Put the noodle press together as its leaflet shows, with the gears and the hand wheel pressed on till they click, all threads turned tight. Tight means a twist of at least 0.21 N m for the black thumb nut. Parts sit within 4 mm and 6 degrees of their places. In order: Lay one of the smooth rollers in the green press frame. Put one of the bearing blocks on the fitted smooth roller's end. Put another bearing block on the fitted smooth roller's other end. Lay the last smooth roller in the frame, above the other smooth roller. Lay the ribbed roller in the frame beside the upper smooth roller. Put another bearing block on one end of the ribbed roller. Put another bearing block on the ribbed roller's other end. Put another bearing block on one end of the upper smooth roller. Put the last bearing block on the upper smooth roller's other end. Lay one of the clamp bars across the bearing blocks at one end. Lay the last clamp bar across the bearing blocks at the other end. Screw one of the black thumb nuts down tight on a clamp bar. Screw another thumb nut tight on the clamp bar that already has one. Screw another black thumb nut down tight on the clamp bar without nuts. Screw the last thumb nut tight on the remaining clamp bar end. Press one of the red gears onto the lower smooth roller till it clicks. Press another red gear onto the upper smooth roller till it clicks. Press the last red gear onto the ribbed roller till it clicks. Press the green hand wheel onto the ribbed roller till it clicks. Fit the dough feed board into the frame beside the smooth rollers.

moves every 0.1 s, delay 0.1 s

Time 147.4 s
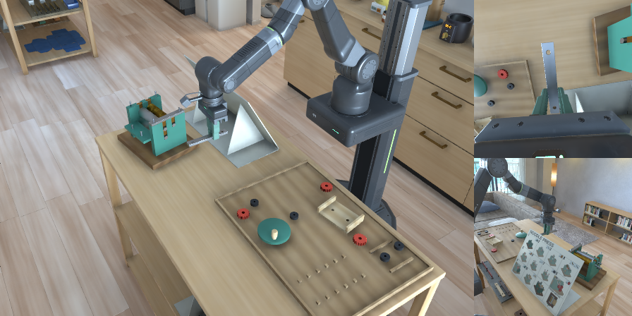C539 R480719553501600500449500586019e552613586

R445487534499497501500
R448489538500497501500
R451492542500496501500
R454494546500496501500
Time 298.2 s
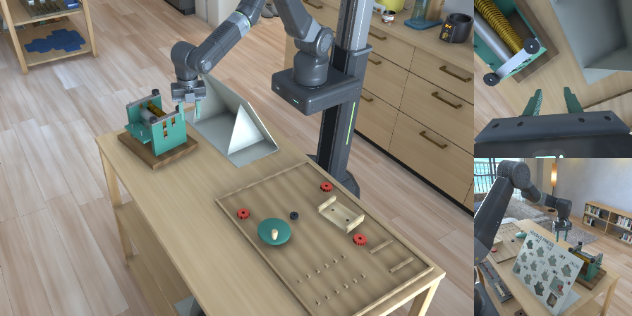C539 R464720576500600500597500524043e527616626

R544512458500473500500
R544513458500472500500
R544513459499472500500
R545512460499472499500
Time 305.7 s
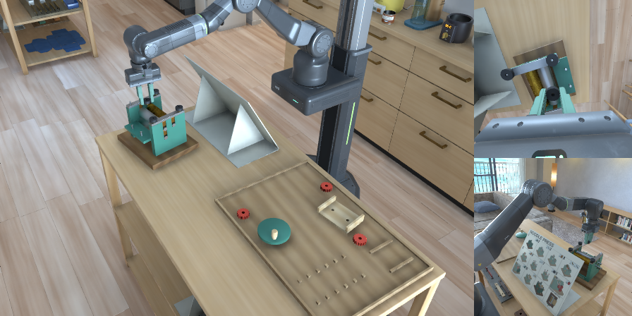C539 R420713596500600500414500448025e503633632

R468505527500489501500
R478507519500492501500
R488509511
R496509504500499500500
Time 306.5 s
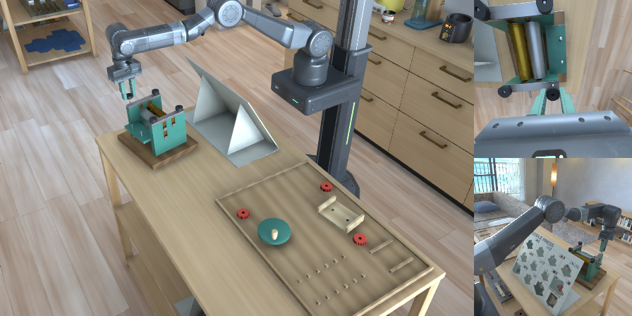C539 R404718609500600500425500433025e491646637

hold
hold
R502500499
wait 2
R502499500
hold
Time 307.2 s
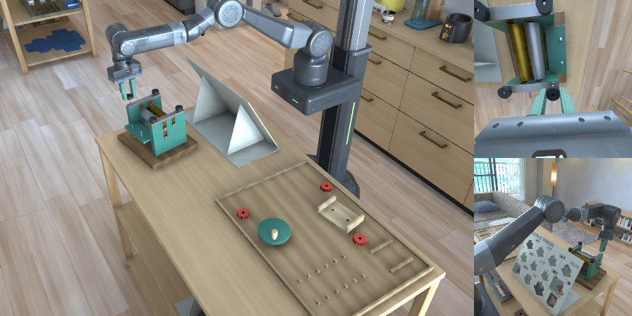C539 R404718609500600500425500434025e491646637

hold
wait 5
R501501500
R501504500500500501500
R501505501
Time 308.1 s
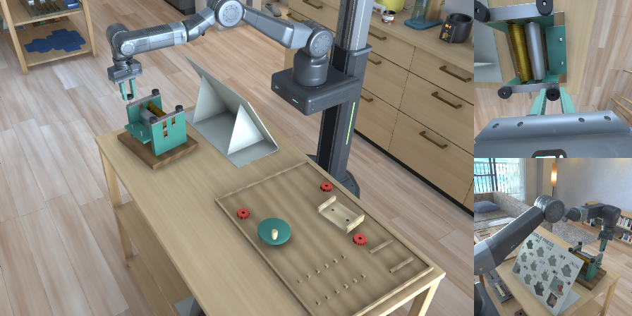C539 R404718609500600500425500434025e492646637

R501504501
R501504500
R501505500
R501505500
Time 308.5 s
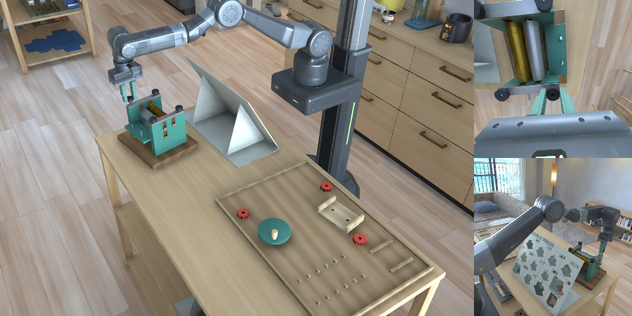C539 R404721609500600500425500434025e492646637

R501505501
R501503501
R501501500
hold
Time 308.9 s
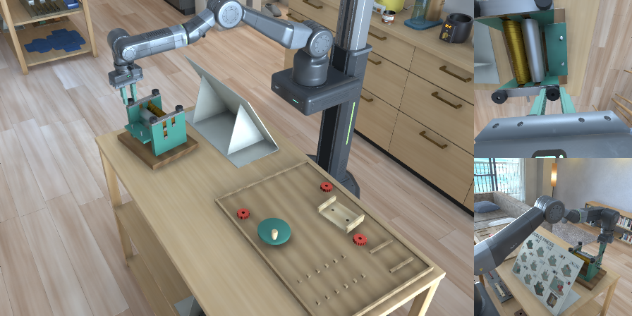C539 R404723609500600500425500434025e491647636

hold
R501499500
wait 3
R501500501500522500500
R501501501500545500500
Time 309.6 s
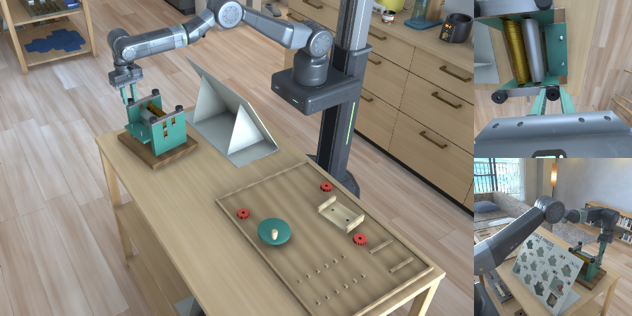C539 R404723609500600500423500437025e491647636

R501501501500553500500
R500501500500554500500
R500501500500554500500
R500502501500554500500
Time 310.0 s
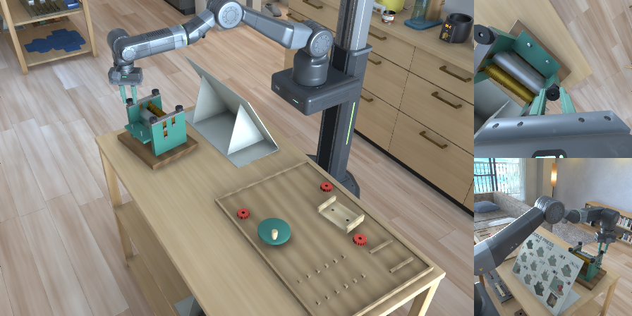C539 R404723609500600500401500511025e491647636

R500502501500554500500
R500502501500554500500
R500502501500555500500
R500502501500555500500
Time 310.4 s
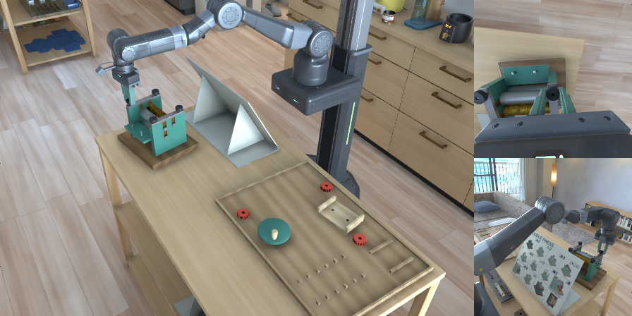C539 R404723609500600500440500580025e491648636

R500502501500554500500
R500502502500554500500
R500502502500554500500
R500502502500554500500
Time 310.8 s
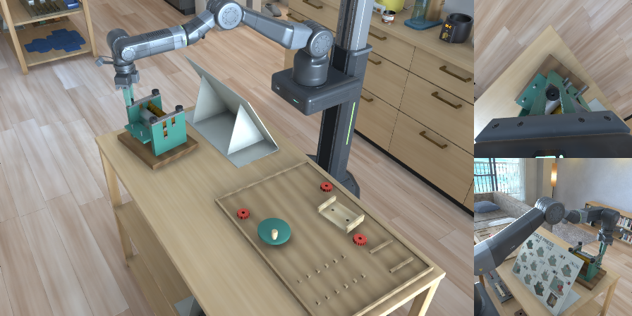C539 R404723609501600500517500599025e491648636

R500502502500554500500
R500502502500554500500
R501502502500554501500
R501502502500555501500
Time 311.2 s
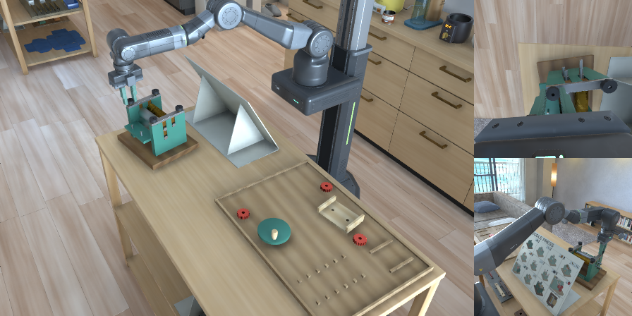C539 R404723609501600500583500555025e491648636

R501502502500555500500
R501502502500554500500
R501502502500554500500
R501502502500552500500
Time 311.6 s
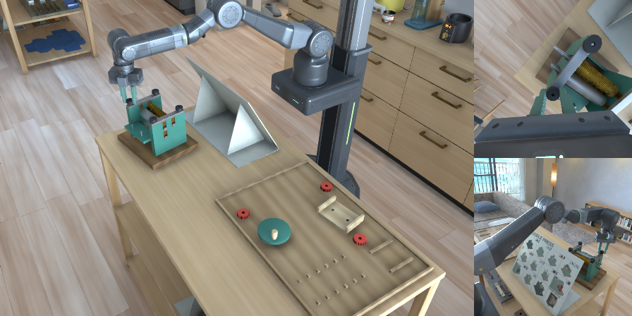C539 R404723609500600500597500477025e491647637

R501502502500543500500
R501502502500531500510
R501502502500516500500
R501502502500505500500
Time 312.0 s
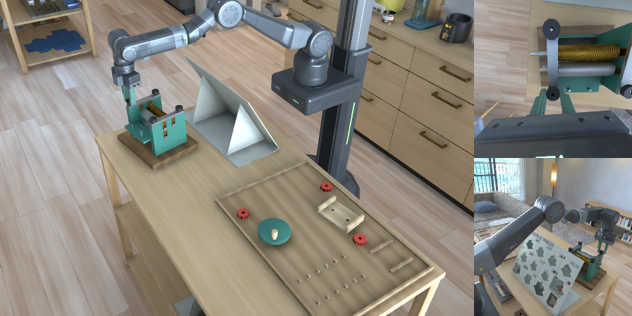C539 R404723609499600500570500428025e491647637

hold
hold
hold
R502498500500496500500
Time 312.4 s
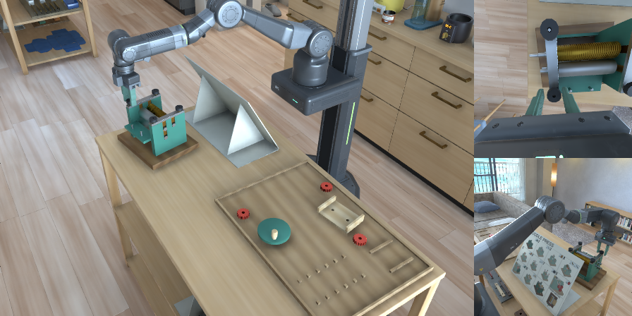C539 R404724609500600500568500427035e491647637

R501498500500476500500
R500497499500454500500
R501498500500444500500
R501499500500442500500
